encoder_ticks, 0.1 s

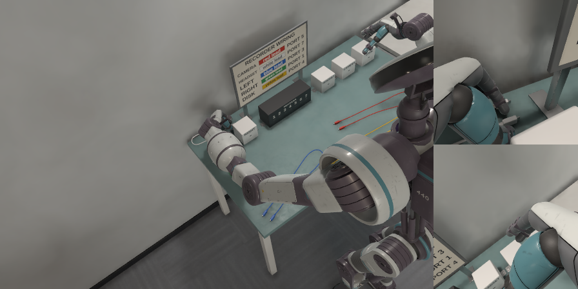R joints 12 39 20 118 45 -74 69, 629 -459 330, 44 59 -67, 70 -70 -16, 119, tips 21 -14 152, 30 130 154, 6 130 155. L joints 50 15 -19 48 61 -49 -10, 875 166 22, -5 -50 -86, -99 14 -3, 10, tips 19 -37 153, 23 -80 155, 9 -54 93. Torso joints 553. Base. Camera -343 649 1560, 59 -18 -79, -51 -84 -19
2184,2489,2270,3387,2559,1209,2833,119,21,-14,152,30,130,154,6,130,155,2616,2220,1828,2593,2737,1488,1929,10,19,-37,153,23,-80,155,9,-54,93,553,0,0,2048

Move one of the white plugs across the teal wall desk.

2187,2489,2268,3385,2558,1209,2833,119,21,-14,152,30,130,154,6,130,155,2618,2216,1830,2581,2740,1494,1918,11,19,-36,154,23,-80,155,9,-54,93,553,0,0,2048
